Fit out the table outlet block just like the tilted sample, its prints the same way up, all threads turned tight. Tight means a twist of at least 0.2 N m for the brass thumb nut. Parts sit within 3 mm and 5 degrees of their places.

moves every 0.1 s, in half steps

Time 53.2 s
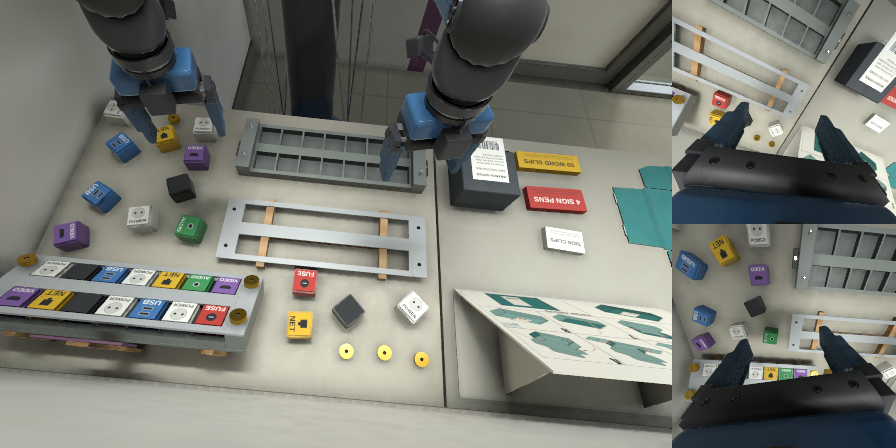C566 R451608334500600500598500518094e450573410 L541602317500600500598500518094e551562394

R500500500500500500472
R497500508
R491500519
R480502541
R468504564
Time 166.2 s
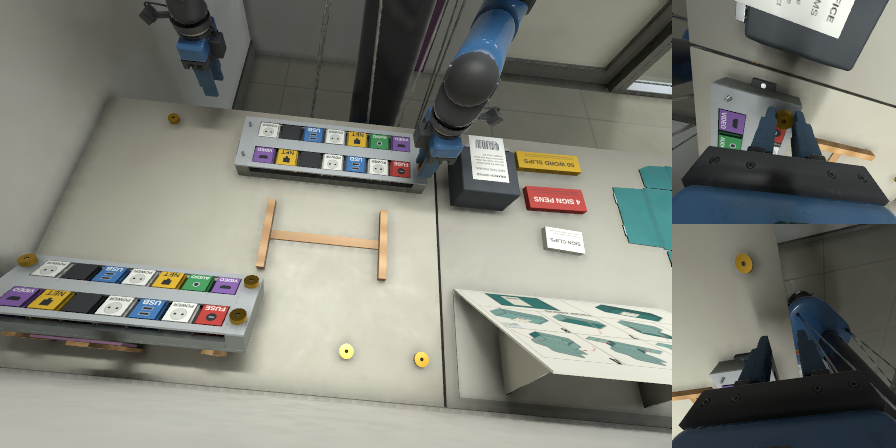C566 R444640391500600500508500600038e499600446 L559645345500600500502500400025e595596416

hold
L500500500
hold
L500502500
L500506500
L500508500
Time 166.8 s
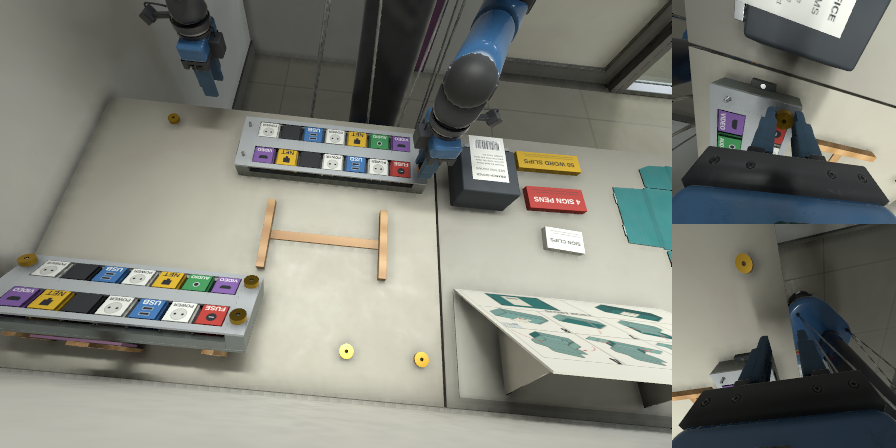C566 R444640391500600500508500600038e499600446 L559645345500600500502500400025e595596416

L500506500
L500504500
hold
hold
hold
L500502500
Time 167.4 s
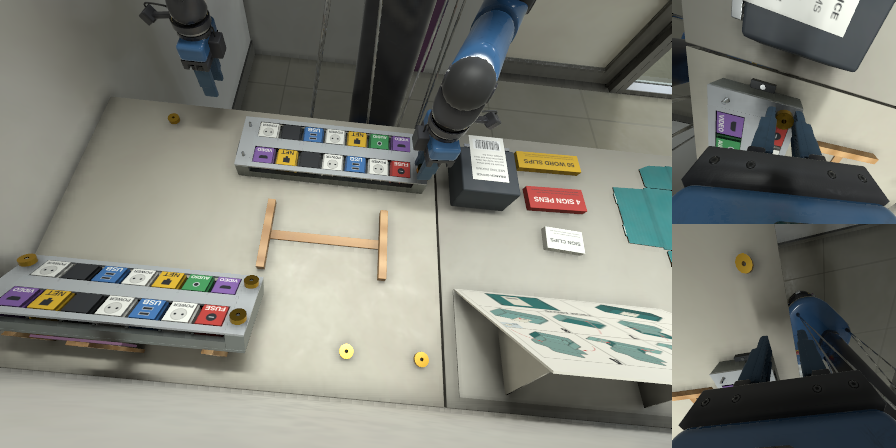C566 R444640391500600500508500600038e499600446 L559647345500600500502500400025e595596416

L500506500500500500510
L500506500500500500509
hold
hold
hold
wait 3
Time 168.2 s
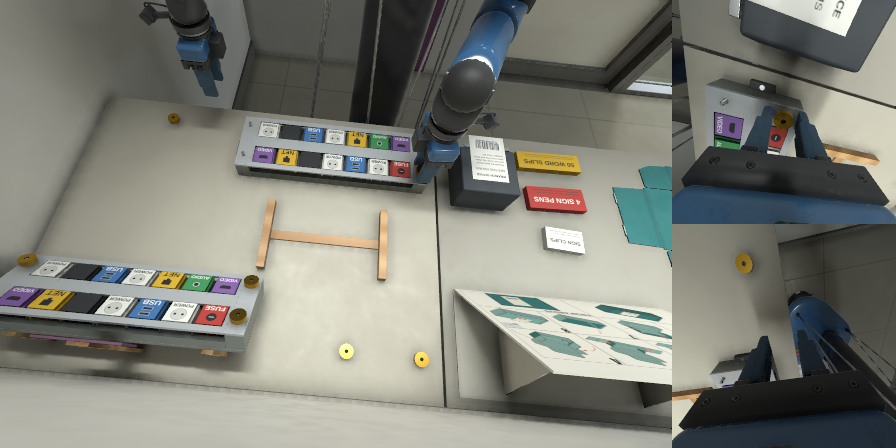C566 R444640391500600500508500600038e499600446 L559648345500600500502500400034e595596416

L498486498500500500510
L495472491
L488472472
L479482450500502500500
L466492426500504500500
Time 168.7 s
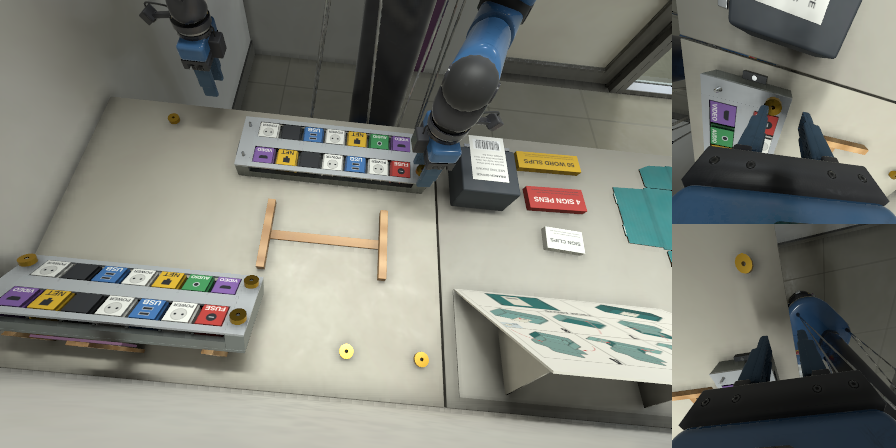C566 R444640391500600500508500600038e499600446 L556642339500600500501500400044e591599409

L457496405500504500500
L455498394500504500500
L453500392500504500500
L451500394500504500500
L451498392500504500500
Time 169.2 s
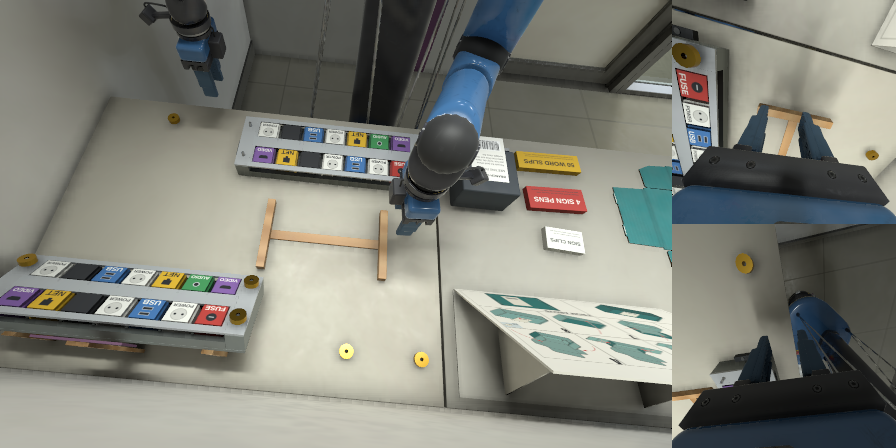C566 R444640391500600500508500600038e499600446 L543642311500600500497500400044e577604380

L453498392
L453498392498504500500
L451500392498504500500
L451500392498504500500
L453500392498504502500
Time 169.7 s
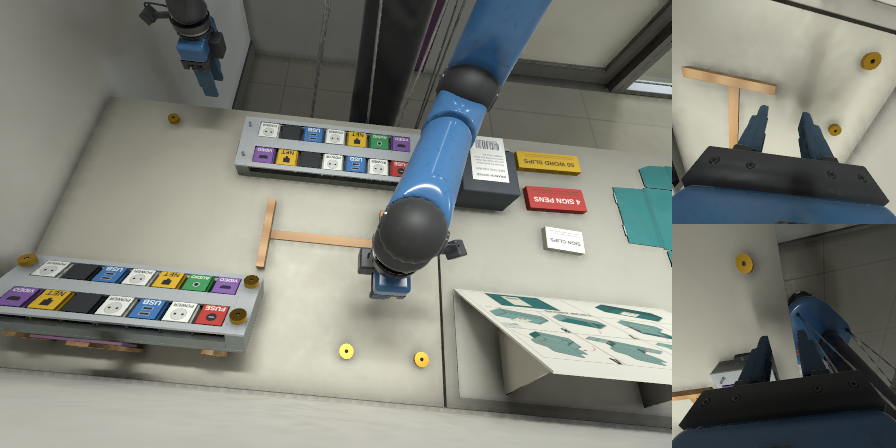C566 R444640391500600500508500600038e499600446 L531642284501600501494501400044e563598352

L455504394498504502500
L459524405
L464542418500502500500
L474548444
L485544465498502502500
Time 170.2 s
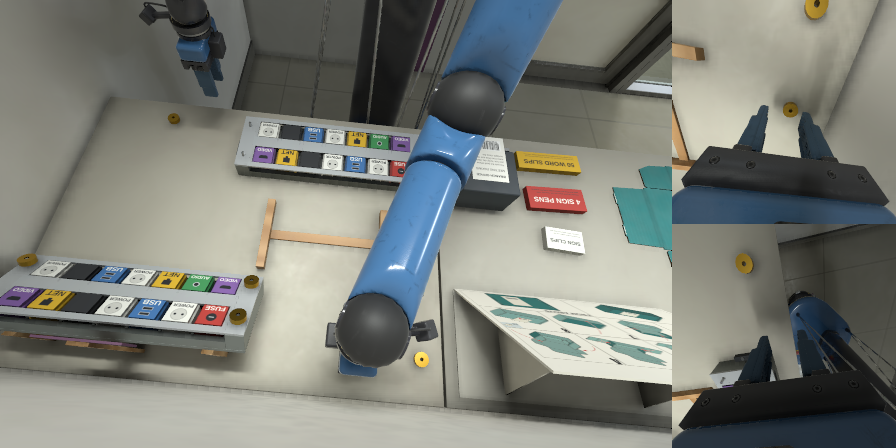C566 R444640391500600500508500600038e499600446 L519650257501600501491501400044e553582328

L494528485
hold
hold
hold
L500502500
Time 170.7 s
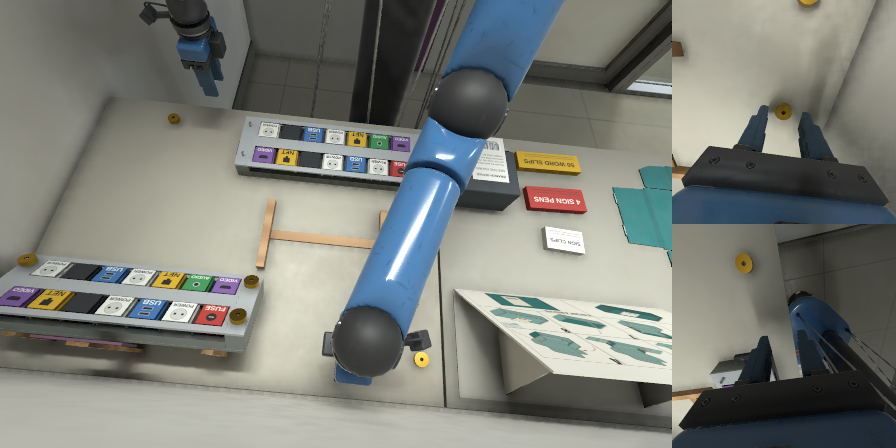C566 R444640391500600500508500600038e499600446 L519653255500600500490500400044e552580326

hold
L500504500
L500512502
L500520502
L500524502
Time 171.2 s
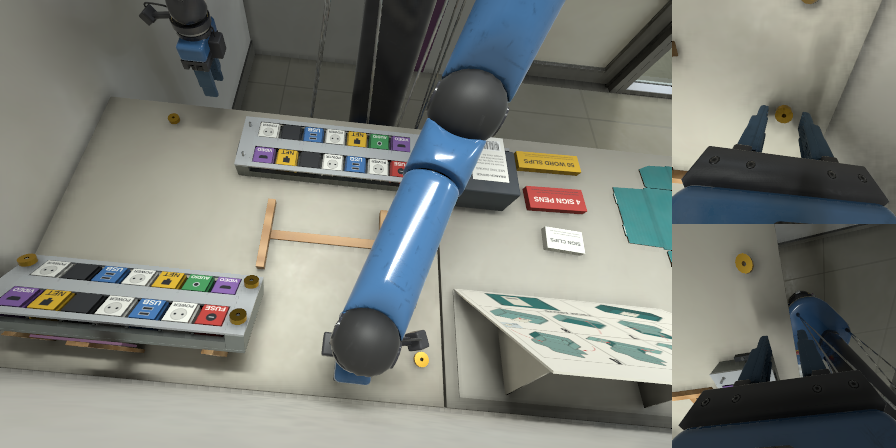C566 R444640391500600500508500600038e499600446 L518656255500600500490500400044e551580326

L500522500500500500469
L500512500
L500504500
hold
hold
